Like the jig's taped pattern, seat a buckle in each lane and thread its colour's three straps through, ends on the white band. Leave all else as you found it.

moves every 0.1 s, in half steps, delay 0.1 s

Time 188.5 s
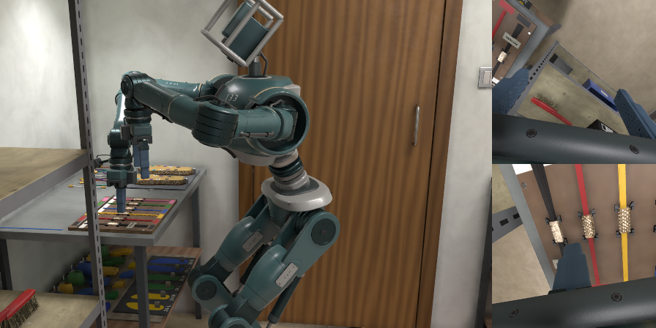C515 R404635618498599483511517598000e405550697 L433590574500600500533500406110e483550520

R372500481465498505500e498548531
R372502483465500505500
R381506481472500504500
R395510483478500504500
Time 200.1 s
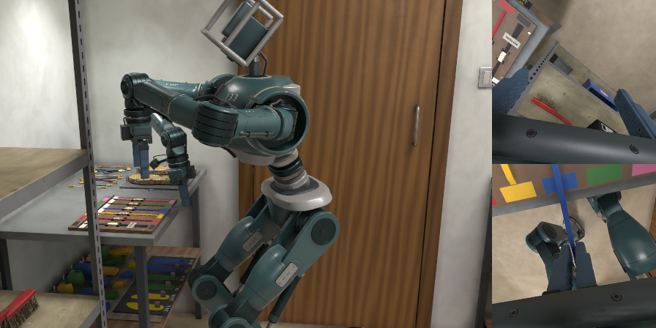C515 R452638641515599499509500600006e405551698 L433590574500600500533500406110e483550520

R450512507500500508500
R444512507501500511500e504492516
R451510505502500509500e501488511
R462506504500500506500
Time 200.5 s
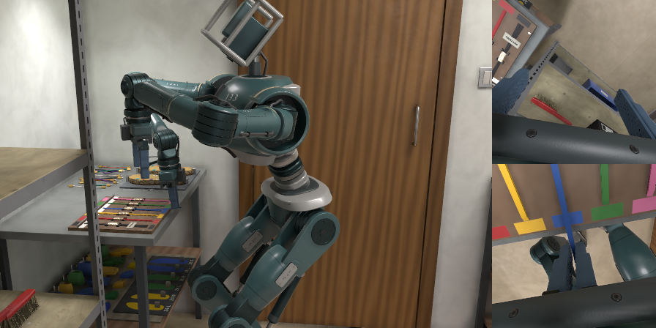C515 R442641643509600499509500600006e406550702 L432590574500600500533500406110e483550520

R457504505500500508500
R448506508502500509500
R446502506502500509500
R455502506500500508500
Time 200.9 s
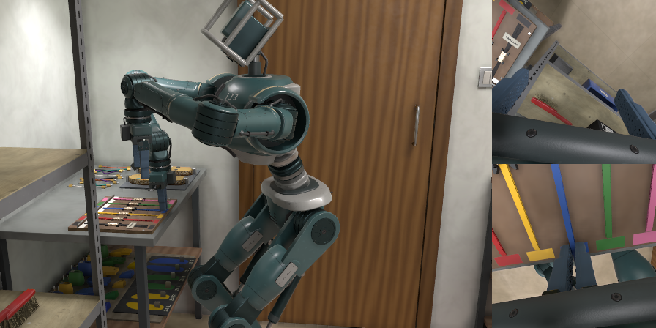C515 R433642644504600499509500600006e406549705 L433590574500600500533500406110e483550520

R474500503
hold
hold
hold
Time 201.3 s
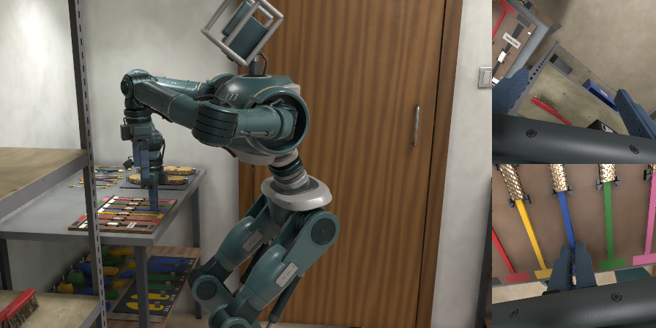C515 R426642644500600499509501600006e406549707 L433590574500600500533500406110e483550520

hold
R500500500502500501509
hold
hold
hold
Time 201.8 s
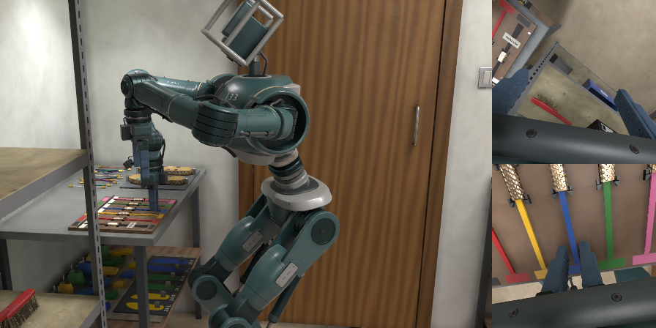C515 R426642644500600500509500600015e406549706 L432590574500600500533500406110e483550520

R500498500
R500484500
R500464500500500500540
R500434500500500500540
R500408500500500500540
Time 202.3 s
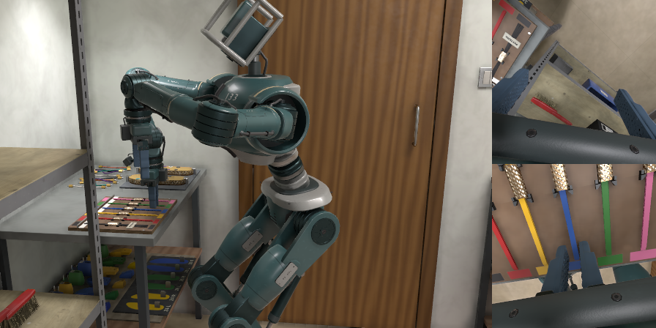C515 R427638644500600500508500600019e407547707 L432590574500600500533500406110e483550520

R500394500500500500540e524438532
R500400500500500500533e526444526
R501422498e519460520
R500448500e512478510
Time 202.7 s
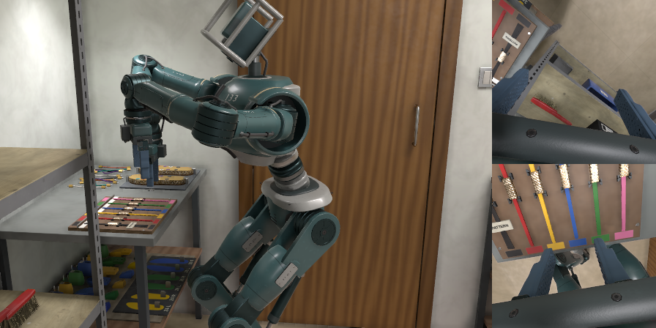C515 R426618644500600500509500600055e411535713 L433590574500600500533500406110e483550520

R500474500e507488506
hold
hold
hold
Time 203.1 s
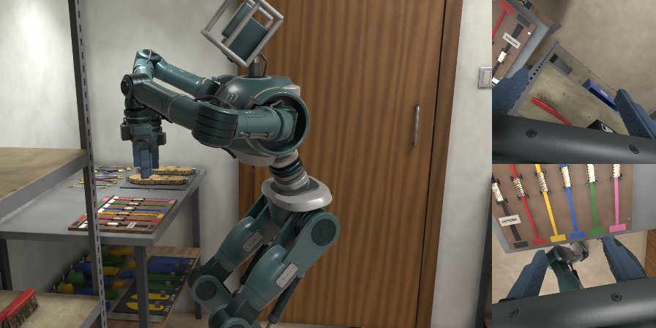C515 R427611644500600500508500600070e413532715 L433590574500600500533500406110e483550520

hold
hold
hold
hold
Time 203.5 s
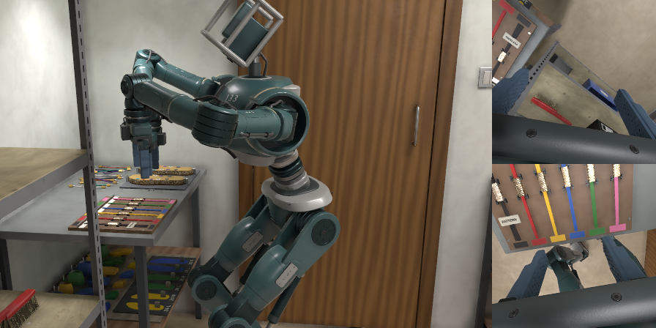C515 R427611644500600500508500600070e413532715 L432590574500600500533500406110e483550520

hold
hold
hold
hold
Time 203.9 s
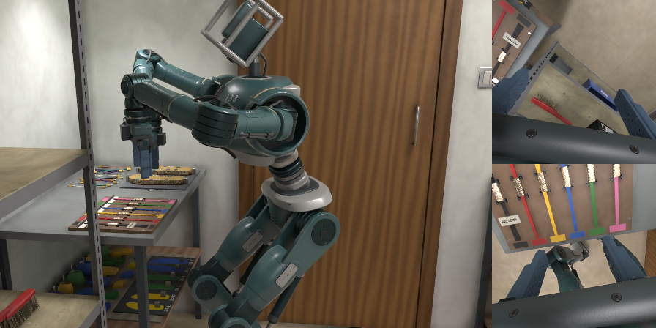C515 R427611644500600500508500600070e413532715 L432590574500600500533500406110e483550520

done
